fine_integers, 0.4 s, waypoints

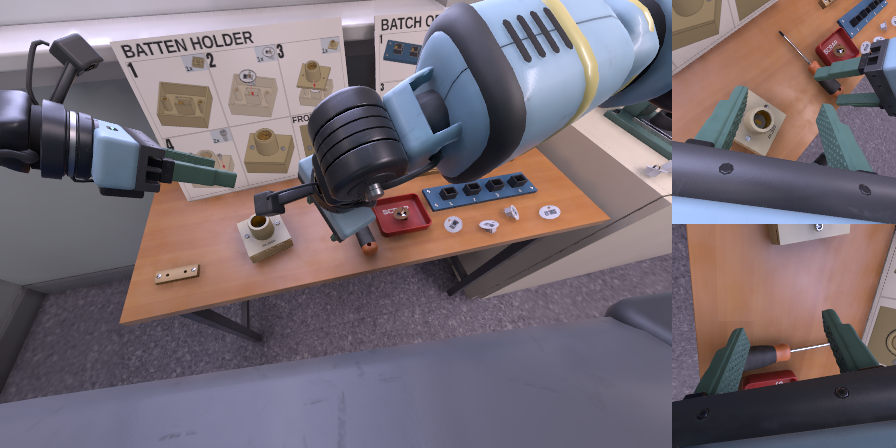R 449 -18 102, 33 14 -93, 83 44 35, 67. L 483 133 193, 33 -67 -66, -74 -62 27, 64. Camera 224 -9 426, 54 -7 -84, -13 -99 0
44920,-1785,10163,15030,24743,4295,6743,48322,13291,19313,22751,-8997,8135,6396

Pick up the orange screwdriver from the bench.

46047,-5667,10750,6845,29203,1604,6044,48936,13660,23732,22794,-5989,8079,6096
